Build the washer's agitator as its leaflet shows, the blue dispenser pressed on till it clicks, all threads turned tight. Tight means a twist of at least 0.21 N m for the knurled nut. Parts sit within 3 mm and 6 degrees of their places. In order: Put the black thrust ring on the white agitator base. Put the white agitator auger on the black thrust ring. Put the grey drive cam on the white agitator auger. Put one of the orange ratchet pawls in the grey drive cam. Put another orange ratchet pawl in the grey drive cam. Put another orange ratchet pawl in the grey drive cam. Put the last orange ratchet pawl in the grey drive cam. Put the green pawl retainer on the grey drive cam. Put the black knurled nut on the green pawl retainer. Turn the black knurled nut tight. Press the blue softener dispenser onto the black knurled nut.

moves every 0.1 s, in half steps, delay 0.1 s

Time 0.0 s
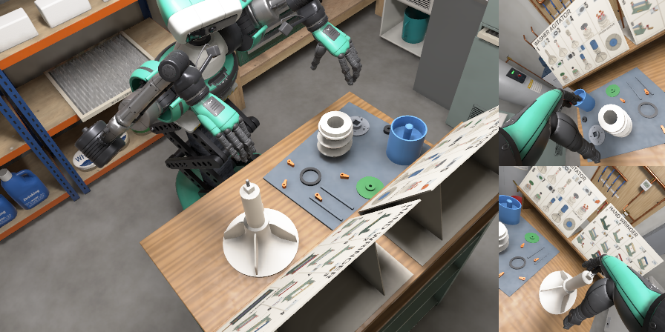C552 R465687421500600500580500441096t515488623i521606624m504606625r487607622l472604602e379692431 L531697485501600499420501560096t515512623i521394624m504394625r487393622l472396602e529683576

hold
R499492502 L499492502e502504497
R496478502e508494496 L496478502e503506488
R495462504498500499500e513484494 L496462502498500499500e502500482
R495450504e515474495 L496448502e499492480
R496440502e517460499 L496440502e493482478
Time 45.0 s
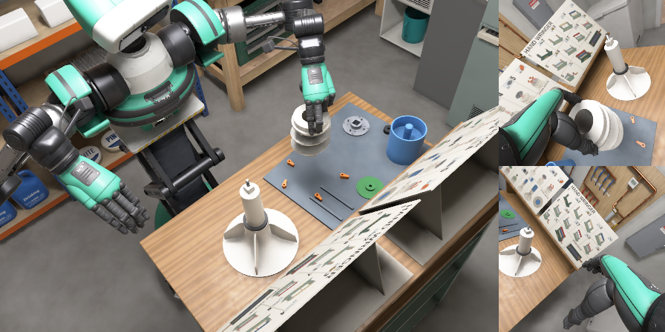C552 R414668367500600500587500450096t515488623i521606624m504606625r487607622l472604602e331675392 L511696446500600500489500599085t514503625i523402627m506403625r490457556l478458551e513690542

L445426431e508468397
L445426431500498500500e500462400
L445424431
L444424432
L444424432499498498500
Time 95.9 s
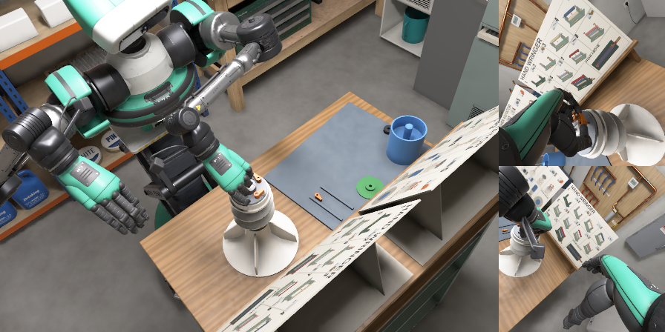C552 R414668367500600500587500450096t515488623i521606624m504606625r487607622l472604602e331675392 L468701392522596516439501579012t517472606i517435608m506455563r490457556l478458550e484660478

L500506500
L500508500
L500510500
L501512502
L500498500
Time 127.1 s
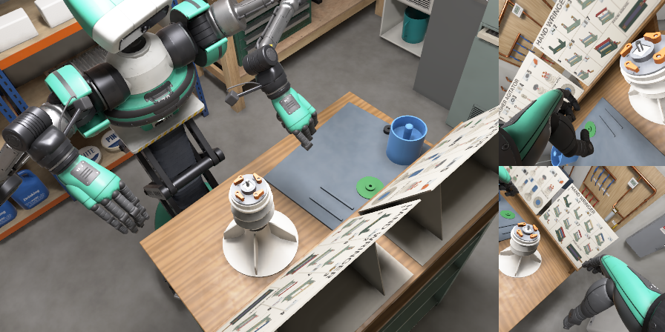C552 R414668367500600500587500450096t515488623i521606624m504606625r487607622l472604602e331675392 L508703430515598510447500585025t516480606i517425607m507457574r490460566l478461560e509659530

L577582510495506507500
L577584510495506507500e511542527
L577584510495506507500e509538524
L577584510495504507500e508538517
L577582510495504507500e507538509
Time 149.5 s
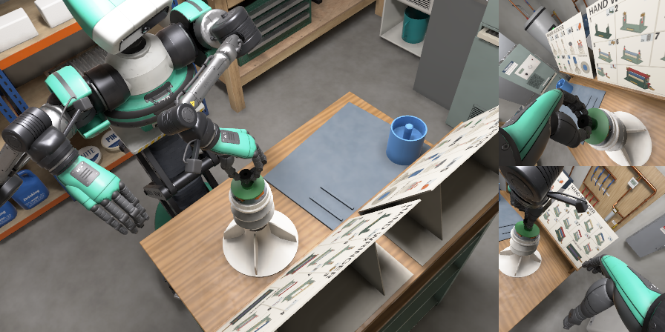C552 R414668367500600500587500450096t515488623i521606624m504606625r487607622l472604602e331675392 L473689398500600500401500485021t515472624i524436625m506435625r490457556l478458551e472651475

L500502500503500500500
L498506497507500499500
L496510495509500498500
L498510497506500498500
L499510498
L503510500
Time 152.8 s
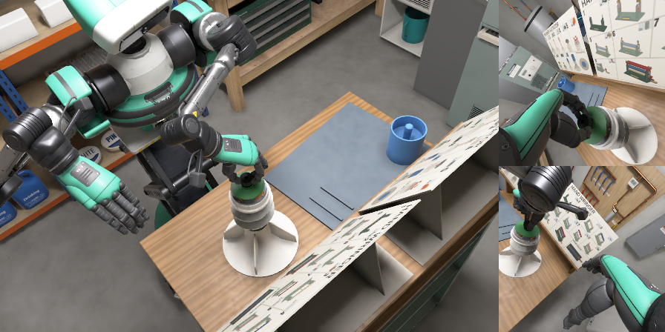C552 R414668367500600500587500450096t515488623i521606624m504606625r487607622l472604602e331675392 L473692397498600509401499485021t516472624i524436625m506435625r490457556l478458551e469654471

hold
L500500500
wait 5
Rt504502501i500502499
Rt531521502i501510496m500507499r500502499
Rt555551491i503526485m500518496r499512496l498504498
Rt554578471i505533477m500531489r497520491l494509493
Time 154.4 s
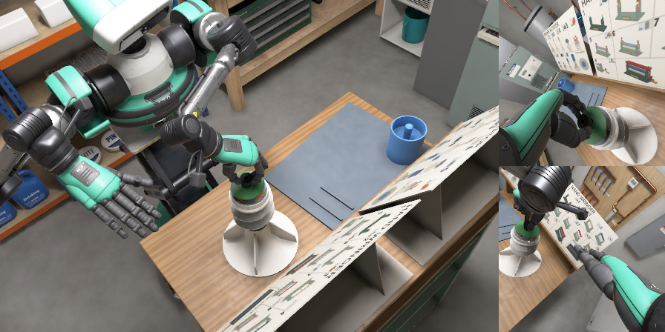C552 R414668367500600500587500450031t563600576i526641600m504650606r483642600l462619590e331675392 L473692397498600509401499485021t516472624i524436625m506435625r490457556l478458551e468654471

Rt491492511i502485513m500426518r503451522l501481512
Rt484485515i502475518m501394483r506408499l510440510 Lt500488497i499505499m501508498
Rt478482513i502482512m501416446r507410453l516420479
Rt482487505i501489506r505449438l513443453
Rt488495501i500491504l509480456
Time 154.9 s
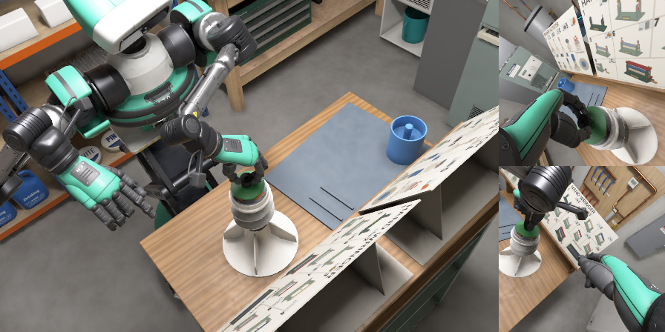C552 R414668367500600500587500450000t540584594i529617618m505540581r490539584l472543588e331675392 L473692397498600509401499485021t516472624i524437625m507435625r490457556l478458551e468654471

Rt497496500m500500493
Rt499497501m500501495r500501497l501501494
R504514502 L498500501500522500500
R511544507500496500500t500498502r500500499 L496500501500568500500
R517570512500494500500t500499500 L496500501500606500500
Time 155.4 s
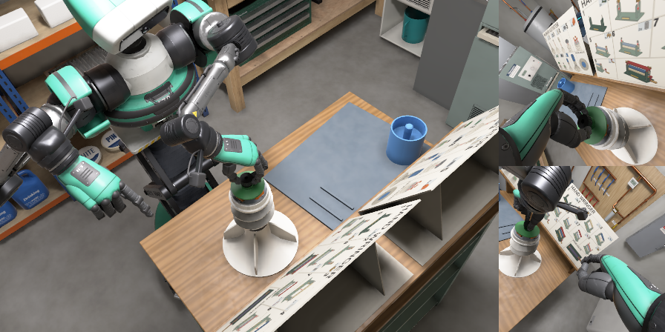C552 R414669367500600500587500450000t533579594i529610622m505541565r490538559l478538555e330677392 L473692397499600509400500494021t516472624i524436625m507435625r490457556l478458551e473653474

R520580515500494500500 L495500504500622500500e595486581
R520580515500494500500 L495500504501624502500
R517580512500494500500 L495500504501626502500e586518580
R517580512500494500500 L495500504500626503500
R518580513500494500500 L495500507500626503500
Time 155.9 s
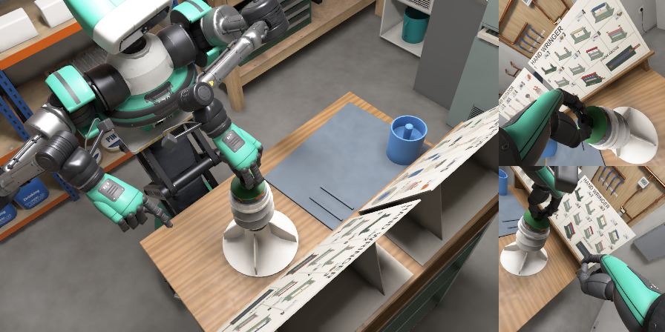C552 R419689370499600500589500455000t533578594i529610622m505541564r490538559l478538555e325683394 L472692397509599506445500584021t516472624i524436625m507435625r490457556l478458551e495654493

R517582515500494500500 L497500505500624503500e554558542
R517582515500494500500 L499500506501624502500
R517580515502492499500 L501500504501624502500
R518580513502492499500 L502500503501624502500
R517580512500494500500 L504500505502624503500e480546447
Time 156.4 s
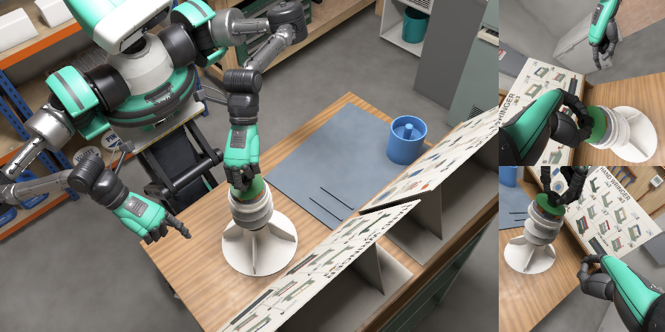C552 R424710374499600500592501460000t533578594i529610622m505541564r490538559l478538555e322688395 L472692398511599496547498588021t516472624i524436625m507435625r490457556l478458551e502669496

R518582513500494500500 L505500503502626503500
R517574512499494498500 L504500502501618502500t499494498i499503499m500505498
R514566512499494498500 L501500502501602502500t500499500i500501500m500501500e427494418
R513556510e503510500 L503500500501588502500t499501500i500499500m500499500
R510544510500496500500e504506499 L503500500503570500500t499501500i500498500m500498500
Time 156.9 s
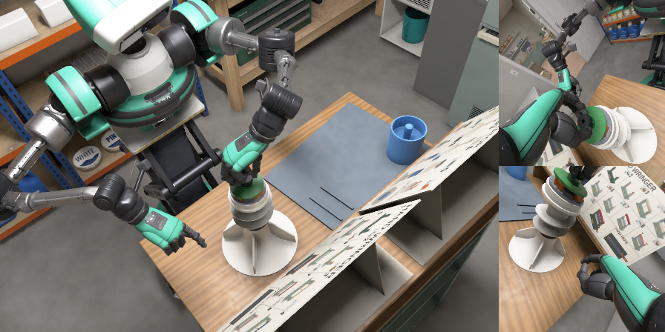C552 R428728377500600500594500465000t533578594i529610622m505541564r490538559l478538555e322693395 L472692398503599490599499511023t517473624i524436625m507435626r490457556l478458551e488671477

R507522505 L501500502502542499500t499502500i500498500m500498500
Lt499502500i500498500m500497500
Lt499507500i500493500m500493500r500501502l500501501
Lt499506500i500493500r500502506l501502505
Lt499504500r500500505l500502504
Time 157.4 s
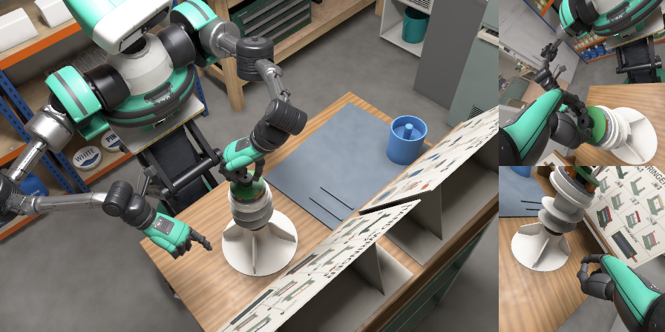C552 R429733378499600500594500466000t533578594i529610622m505541564r490538559l478538555e322693395 L473692398500599490599498485034t516478624i524430625m507429626r490458557l478459551e480669472

Lm499499500r500501503l501502504
R500504500 L497498500504482499500r500500502l501502503
R504516505 L496498498513440500500r500500502l501501503
R510528510 L498498497517404502500t500499500r500500502e578514563
R513532513 L500498497511386504500r500500502
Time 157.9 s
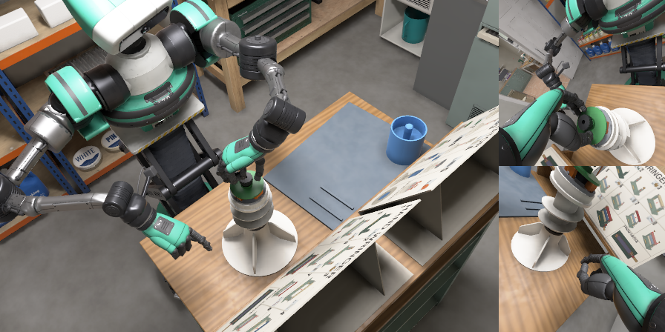C552 R429735378500600500594500466000t533578594i529610622m505541564r490538559l478538555e323694395 L472692398502600496599498510040t515481624i524426625m506426626r490459563l479462558e488671478

R512530511 L500498500502382503500r500500502l500500501
R510532510 L498498501498380501500r500500502l500500501e568486592
R510532510 L497498502497380500500
R510532510 L497498500498380501500r500501501l500499501
R510532510 L497500500498380501500
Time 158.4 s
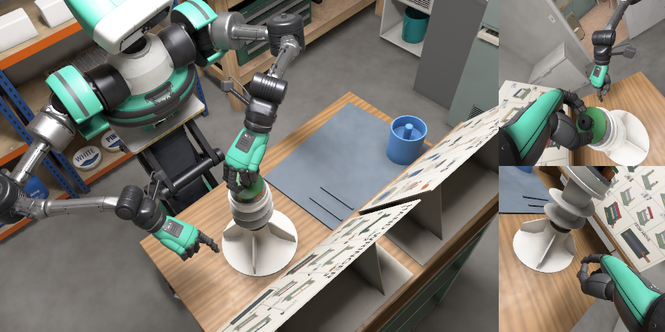C552 R432743381499600500594501466000t533578594i529610622m505541564r490538559l478538555e325697394 L472692398502600501544498590039t515480624i524426625m506426626r490459565l479461559e502666497

R512532508 L499498498497378500500e482432516
R510534510 L502498499498378497500
R510532510 L502496499498378497500
R512532511 L502498499499378498500e436448449
R513532510 L502498499500378497500
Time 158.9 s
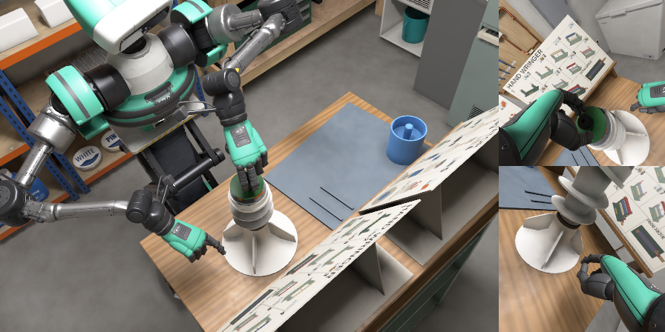C552 R435751383500600500594500466000t533578594i529610622m505541564r490538559l478538555e328700394 L472692398500600500445500584039t515480624i524426625m506426626r490460566l478461560e494652494

R512534508 L502500499500378497500t500496500i500504500m500505500
R512532508 L499500498502378499500t500495500i500505500m500506500e408488420
R510532510 L499498498502380499500t500495500i500505500m500506500
R510528510 L498498501502386499500t500496500i500505500m500506500e413530419
R509526511 L497502502503396498500t500496500i500505500m500506500e404526433
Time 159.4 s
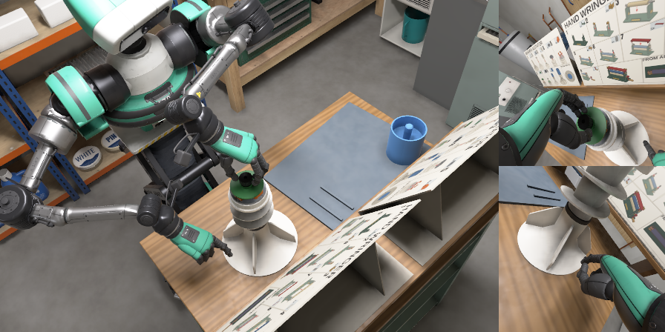C552 R438759386500600500594500466000t533578594i529610622m505541564r490538559l478538555e331704394 L472692398499600499400499496028t515475624i524432625m506433626r490460566l478461560e473651475

R508518507 L498502504502428499500t500496500i500505500m500501499e421506458
R502508503 Lt500498500i500506500
L497496502t500498499i499502499m500505498
Lt501493498i499504498m500508498r500500498l501500498
Lt501489497i498506498m500509498r500500497
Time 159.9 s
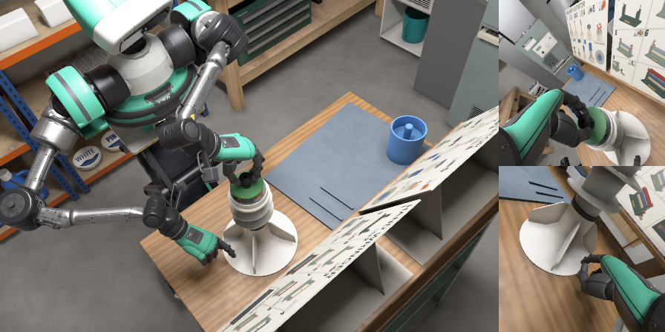C552 R439762387500600500594500466000t533578594i529610622m505541564r490538559l478538555e332705394 L472692398500600499410500457024t515473624i524435626m506434626r490460566l478461560e463652470

Lt501487497i498507498r500500497l501500497
Lr500500497
R497506500 Lr500500497l501500498
R496516501499502498500 Li499507498m500508497r500500497l500500498
R493524501 Lr500500497l500500498
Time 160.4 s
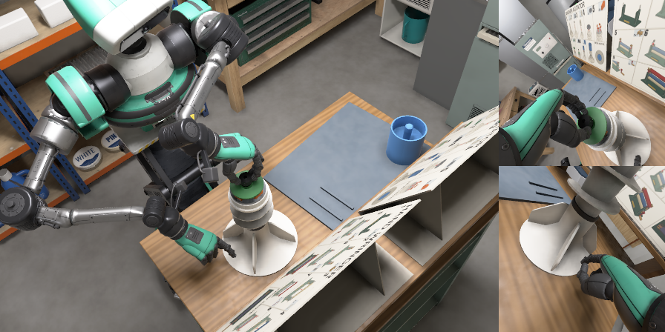C552 R439763387500600500594500466000t533578594i529610622m505541564r490538559l478538555e331705394 L472692398500600500410500457022t515472624i524435625m506435626r490460561l479461556e463652470

R491524502
R494516502 Lr500499497l500499498
R497512502501502502500
R498510501
Lr500499499l500499498
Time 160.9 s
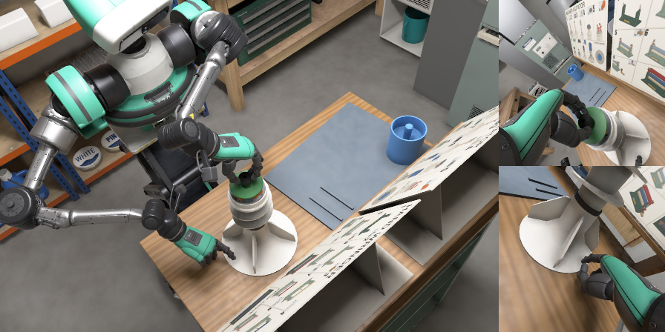C552 R439766387502600499594498465000t533578594i529612621m505541564r490538559l478538555e330706394 L472692398500600500410500457022t515472624i524435625m506435626r490459557l478460553e463652470

Ri500497501
L499500498500516500500
R498510501 L499500498501556502500r499499499e560494531
R497512502i500496501 L499498498501594502500
L502498499498614501500e597478574
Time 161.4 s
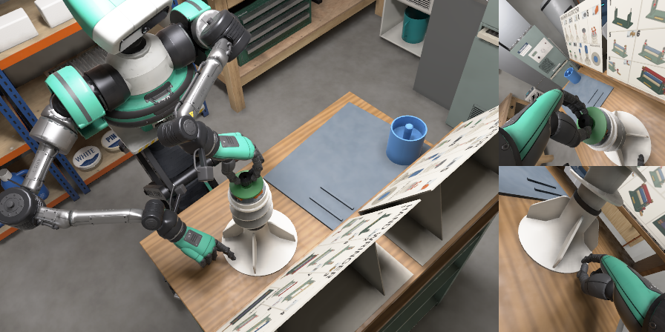C552 R438766387503600499593497465000t533578594i529612621m505541564r490538559l478538555e330706395 L472692398500600500402500479022t516472624i524435625m506435626r490458556l478459551e473650476

Ri500495502 L500498500498620501500
Ri501495502 L497498500501622502500
Ri501494502 L499500498501622502500
R498512501i501493502 L499500498500620503500
L498500501500620503500
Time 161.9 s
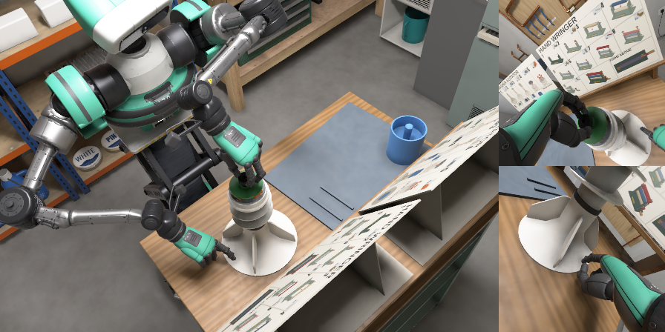C552 R438766387503600499593497464000t533578594i529612620m505541564r490538559l478538555e330706395 L472692398501600501432500573022t516472624i524436625m506435626r490458556l478459551e494653494

Ri501493503 L497500500500620503500e554554542
L499500498498622501500
Ri501493503 L499500498498620501500
L502500499500620500500
R497514502i500492503 L502500499500620500500
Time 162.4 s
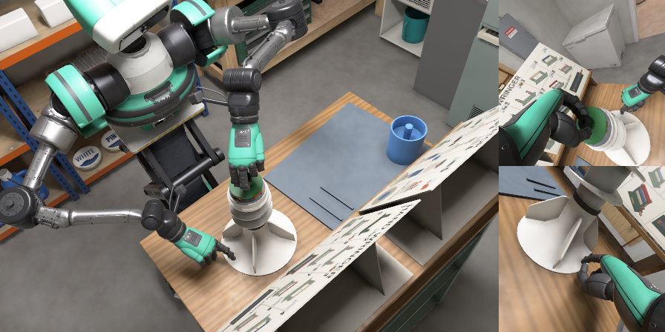C552 R438766387503600499593497464000t533578594i529611621m505541564r490538559l478538555e330706395 L472692399501600500527499596022t516473624i524436625m506435626r490458556l478459551e503667497

L502500499500622500500e465532431
L500500500501622502500
L500500500501608502500t499487496m500506498r500499500e428488412
L499500498500568500500e446472448
Le470460485
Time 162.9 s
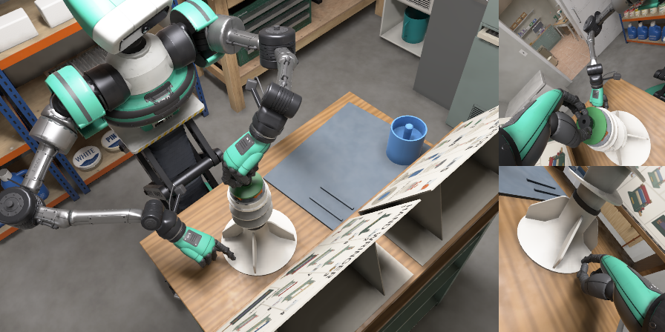C552 R439766386504600499593496464000t533578594i529611621m505541564r490538559l478538555e330706395 L472692398500600499595500532022t516473624i524436625m506436626r490458556l478459551e491670480

Le490462503
Le491458507
Ri501492502 L502498499e489448509
Lt498487496m500505498e486434514
Ri501492502 L504498499502502499500t498490498i499503499m500503499e481450508
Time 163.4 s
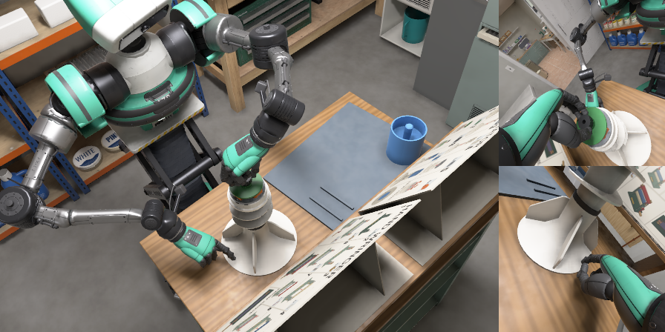C552 R439766386504600499593496464000t533578594i529610621m505541564r490538559l478538555e330706395 L472692398501600499596499527022t516473624i524437625m506436625r490457556l478459551e489661482

L502498499500516500500t500497500i500501500m500501500
Ri500490503 L502498499500532500500t500501500i500499500m500499500
L502500499502540499500t500502500i500499500m500499500
L502500499502542499500t500502500i500498500m500498500
Ri500490503 L501506502503540500500t500502500i500498500m500498500
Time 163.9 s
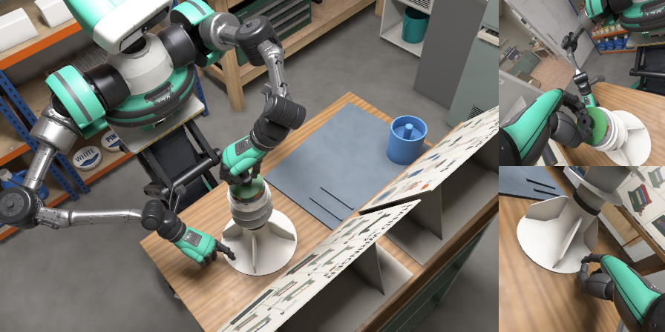C552 R439766386504600499593496464000t533578594i529611621m505541564r490538559l478538555e330706395 L472692398502600499600498506026t516475624i524434625m506434626r490457556l478459551e479662473

L499504506502534499500t500506500i500493500m500493500r500501502l500501501e406526439
L498502504500520497500t499505500i500493500m500493500l500501503
Lm500494499r500502506e470506485
Ri500490503 Lt499501500m500498499r500501504l501501505e492504496
Le492504496
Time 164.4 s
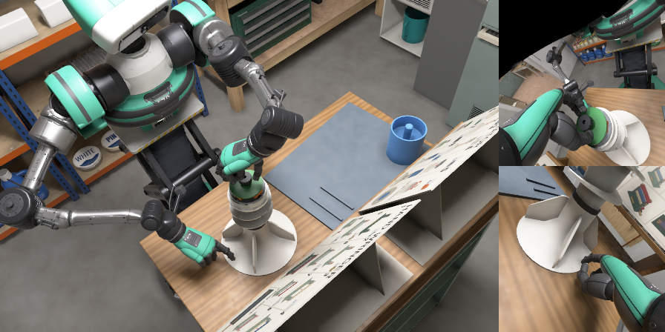C552 R438766386504600499593496464000t533578594i529610621m505541564r490538559l478538555e330706395 L472692399502600499599498487039t516480625i524427625m506426625r490459560l478460554e467665466

Ri501490504 Lr500500502l500500503e492504496
Ri501490504 Lr500500502l500500502e492504496
Lr500500502
Lr500500502l501500501
Ri501492502 L503500498501494502500r500500502l501500501e517496509
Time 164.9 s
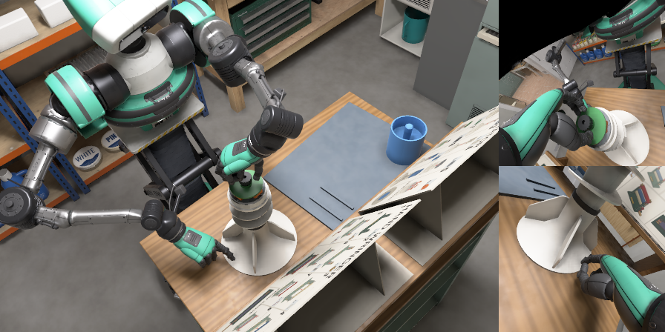C552 R438766386504600499593496464000t533578594i529610622m505541564r490538559l478538555e330706395 L472692399502600499599497487039t515481625i524427625m506426625r490459564l478461558e467665466

L503500495501478502500e564486539
L502500496501462502500r500501501
Ri501491503 L502496499498454501500
L500500503498452501500
L498498501498444501500e573500567
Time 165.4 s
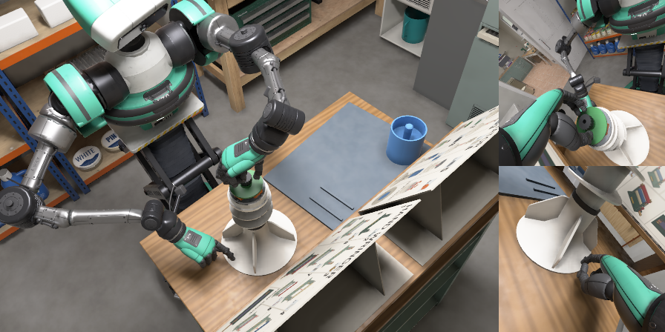C552 R439766386503600499593496464000t533578594i529609622m505541564r490538559l478538555e330705395 L472692399502600500599498512039t515481625i524426625m506426625r490460566l479461559e485662478

L500498500498418501500
L502500499498394501500
L503496500497382500500e550452601
Ri501492502 L501500502497380500500
L500500500497382500500e492420567
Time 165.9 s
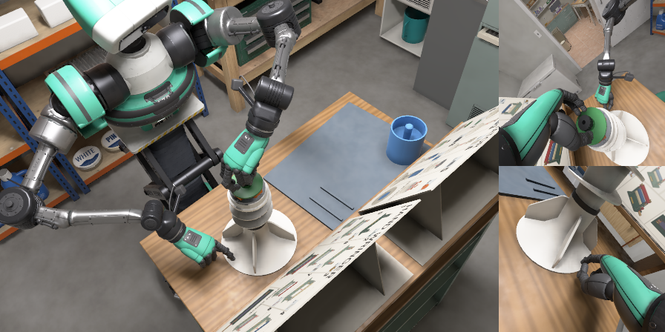C552 R439766386504600499593496464000t533578594i529609622m505541564r490538559l478538555e330706395 L472692399502600501561498579039t515481625i524426625m506426625r490460566l479461559e498654499

L499500496498384501500
L500500497497384500500e435400521
Ri501492502 L502500496499384498500
L504498499499382498500
L506498498500380497500e426466452
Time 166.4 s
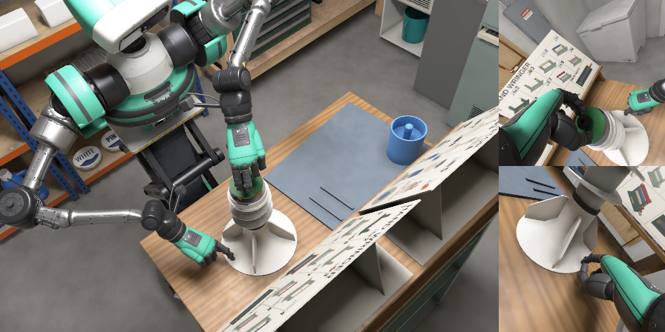C552 R438766386503600499593496464000t533578594i529610621m505541564r490538559l478538555e330706395 L471692399499600501467499594039t515481625i524426625m506426625r490460566l479461559e483633502

L505498496499378496500e450508430
L505500496500376497500t500497500i500503500m500502500e451526416
L503502498500376497500t500494500i500505500m500505500e445538408
Ri501491503 L499500498502378499500i500505500e447556401
L498502497502380499500t500495500i500506500m500505500e455584398
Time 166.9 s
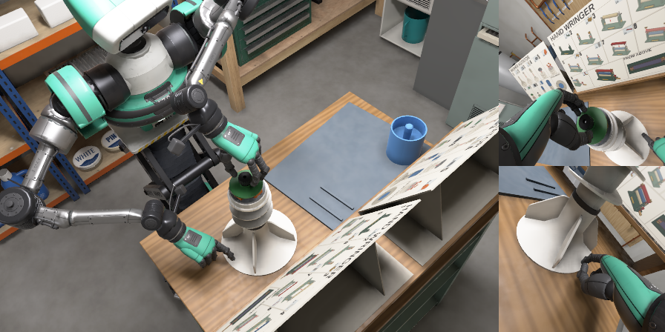C552 R439766386503600499593497464000t533578594i529609621m505541564r490538559l478538555e330706395 L472692398499600499402499519032t515477625i524430626m506430625r490460566l479461559e471639483

L502502499502386499500t500496500i500506500m500505500
Ri501492503 L502504503503424500500t500496500i500506500m501500500
L500502503503468500500t499495500i499501500m500499500
Lt500497499i499502499m500503499
Lt501492498i498505498m500506498r500499498l500500499
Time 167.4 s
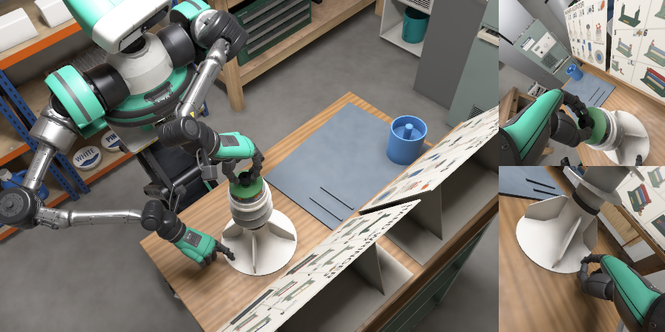C552 R438766386504600499593496464000t533578594i529609622m505541564r490538559l478538555e330706395 L472692398499600499410499457025t515472625i524434626m506431626r490460566l479461559e463650471

Lt501488496i498509497m500508497r500500497l500500497
L498504501503524500500m500506498r500500497e528502513
L498502501500568500500r500500497e571492538
Ri501493502 L498502501500604500500r500500497l501499498
L501500502500620500500l501499498
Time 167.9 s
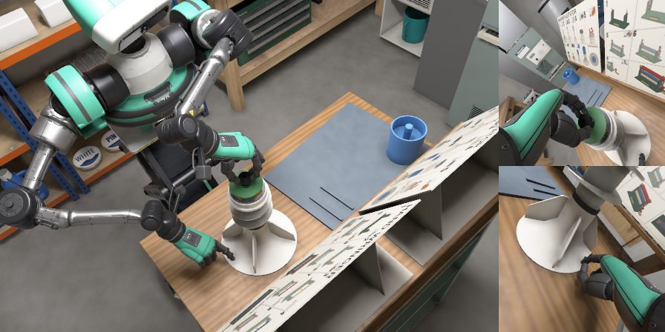C552 R438766386504600499593496464000t533578594i529609622m505541564r490538559l478538555e330706395 L472692398500600500401500484022t516471624i524435625m506433625r490460562l479460556e474649477

L501502502501622502500i499508498r500500497l501499498
L500502500501622502500l500500498
L500502500501622502500
L500502500501622502500t499489497r500499498l500500498
L500502500500622503500e565550556
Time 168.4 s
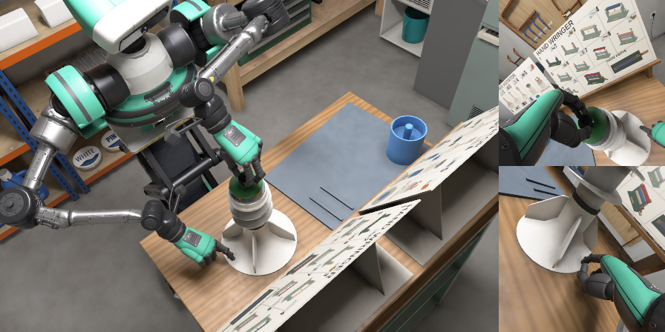C552 R438766386504600499593496464000t533578594i529610621m505541564r490538559l478538555e330706395 L471692399500600501436500577022t516471624i524436625m506433625r490460559l479460553e495653495

L500502500500622503500
L500502500498622501500r500499499l500499499
L500502500498622501500
Ri501494502 L502502499500622503500
L500502497501622502500r499499499e479544445
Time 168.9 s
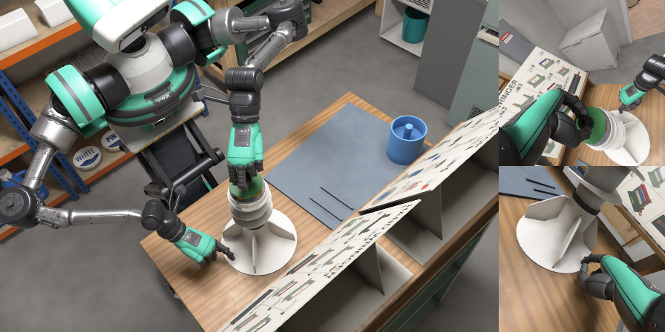C552 R438766386503600499593496464000t533578594i529609622m505541564r490538559l478538555e330706395 L471692399502600500534499594022t515472624i524436625m506433625r490458557l478459551e503668497

L500502497500620500500
L500502497500620500500e435506409
L499502498501596502500e433486425
L498502497501554502500e455472459
Re509502498 Li499505499m500502500r500499500e480470491
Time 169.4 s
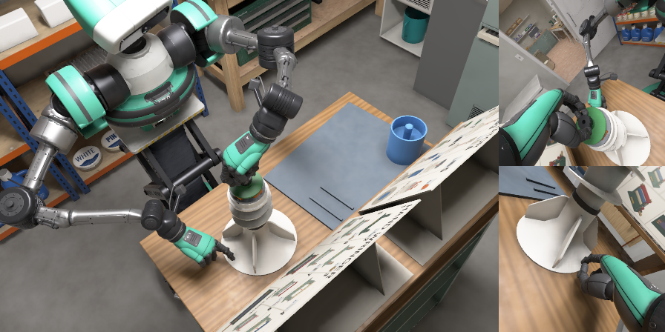C552 R438766386503600499593497464000t533578594i529610621m505541564r490538559l478538555e330705395 L472692399501600499595500530022t516473624i524437625m506435624r490458556l478458551e491669481

Le492474503
L500500497500500497500t499490498i499503499e495474507
Ri502494502 L500502497500504497500t500497499i500501499m500501499e493482498
L499502498502510499500t500501500i500500499m500500499r500501500
L499502498502514499500t500501500i500499500m500499500
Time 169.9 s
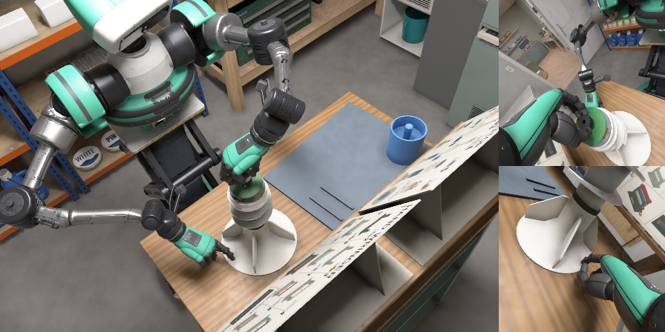C552 R438766386503600499593496464000t533578594i529610621m505541564r490538559l478538555e330706395 L472692399501600499597499525024t516474624i524437625m506435625r490457556l478458551e489664480

L500502497502514499500t500501500i500498500m500498500
L502502499502514499500t500501499i500497500m500497500
L502502499502514499500t499505500i500492500m500494500r500500501l500501501
L502502499502514499500t498506500i500492501m500494501r500501504l501502503
L502500499502514499500t498504501l501502505
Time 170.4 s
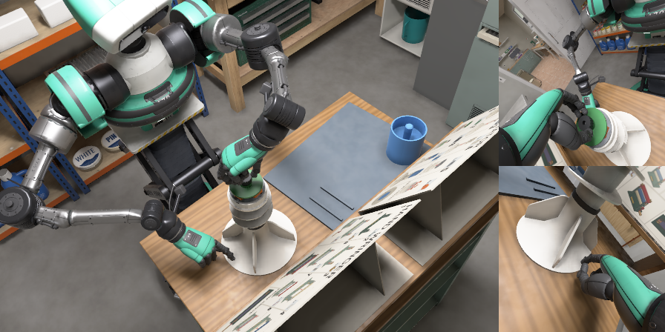C552 R438766386503600499593496464000t533578594i529610621m505541564r490538559l478538555e330706395 L471692399501600500599499512033t516479624i524431625m506430625r490458557l478459552e484665476

L502500499500514500500t499501500r500501507
L502500499500514500500t500499500i500499500m500499500
L503502500500514500500r500501504l500500502
L502500499502514499500r500500502
L502500499502514499500l500500502
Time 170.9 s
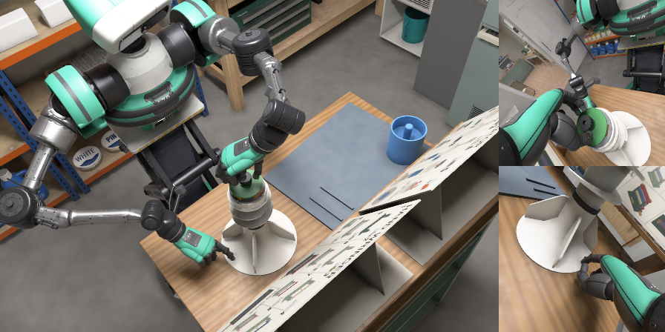C552 R438766386503600499593496464000t533578594i529610621m505541564r490538559l478538555e330706395 L472692399501600500600499500039t515481624i524427625m506426625r490460565l479461557e479665472

L500502500502514499500r500500501
Ri501494501e509506498 L497510502503516500500l500500502e468494485
L498508504503514500500e463492486
Re506502498 L501494502497512500500e464488487
Ri500493502 L502490499
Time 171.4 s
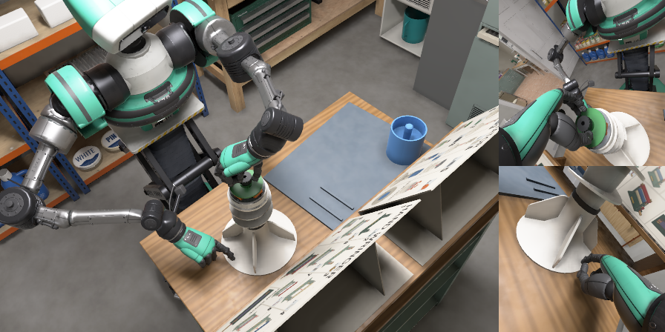C552 R438766386503600499593497464000t533578594i529610621m505541564r490538559l478538555e330706395 L471693399501600501599499488039t515480624i524427625m506426625r490460566l478461559e470664467

Ri501494502
L502500499500500500500
Ri501494503
hold
Ri501492503
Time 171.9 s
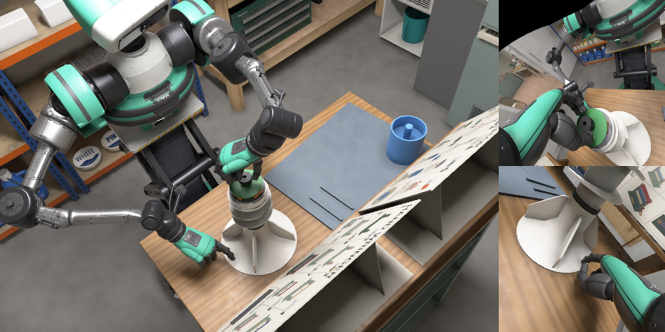C552 R438766386503600499593496464000t533578594i529610621m505541564r490538559l478538555e330706395 L471692399501600499599498486039t515480624i524427625m506426625r490460566l478461560e468664467

Ri501493502 L503502498500492500500
L506504495502472499500
L509502498500452500500e596470567
L506500501498442501500e598482575
Ri501493503 L503498500498434501500e589494580
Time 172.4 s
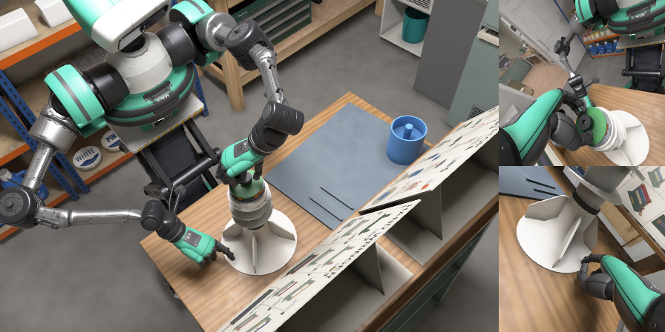C552 R438766386504600499593496464000t533578594i529610621m505541564r490538559l478538555e330706395 L472693399502600500599498513039t515480624i524427625m506426625r490460566l478461560e483660477

L502496499498412501500
L500496497497392500500
Ri501494502 L500496500497380500500
Ri501495502 L500498500496378501500
L500498500496380501500e481412566
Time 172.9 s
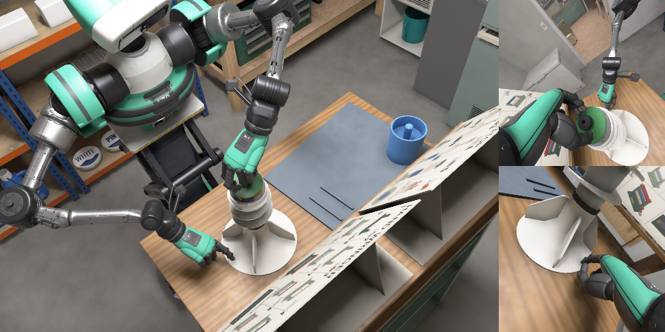C552 R438766386504600499593496464000t533578594i529610622m505541564r490538559l478538555e330706395 L472692399502600501553498585039t515480624i524427625m506426625r490460566l478461560e496650499

R497514502i501495501 L499500498498384501500
Ri501493502 L500500497498384501500e410390518
Ri501494501 L502500496499384498500
L506496498498384497500e395432477
L506498498499384496500e428476458
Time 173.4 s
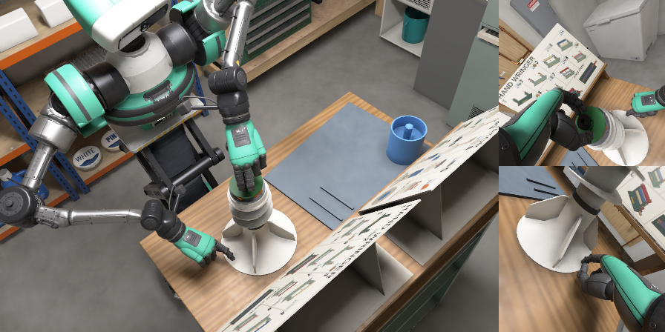C552 R438766387503600499593496464000t533578594i529611621m505541564r490538559l478538555e330706395 L471692399499600501459499591039t515480624i524427625m506426625r490460566l478461560e477628503

L505500496500380497500e457510437
L503500495499378498500t500498500i500503500m500502500e471536418
Ri501492503 L502500496499378498500t500495500i500505500m500505500e479558407
L500500497500378497500t500495500i500505500m500505500e479578399
L500498497502378499500t500495500i500505500m500505500e474594396
